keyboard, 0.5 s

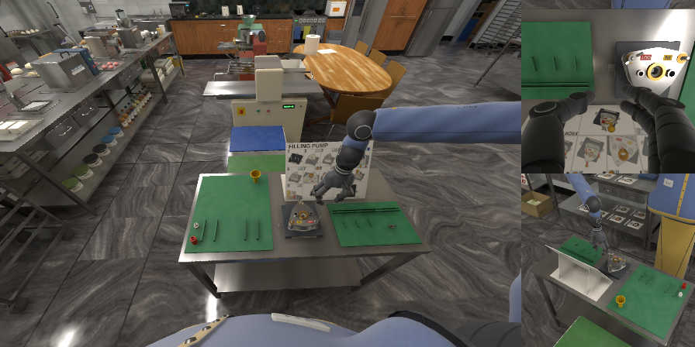R 292 663 465, -1 100 0, -100 -1 3, 43, tips 0 -33 176, 15 32 178, -15 32 178. Base. Camera 809, 0 73 68, 100 0 0

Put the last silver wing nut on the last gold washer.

> d117 f13 s21 e4
